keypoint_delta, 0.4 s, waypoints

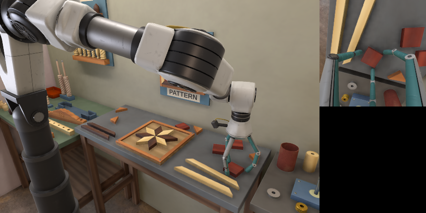R 258 546 668, 0 100 0, 76 0 65, 75, tips 0 -44 200, 38 22 200, -38 22 199. Base. Camera 563, -2 40 92, 100 4 0

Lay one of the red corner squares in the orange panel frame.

R499500501504499502495499495t500504500i497498500m503499500 B500500500
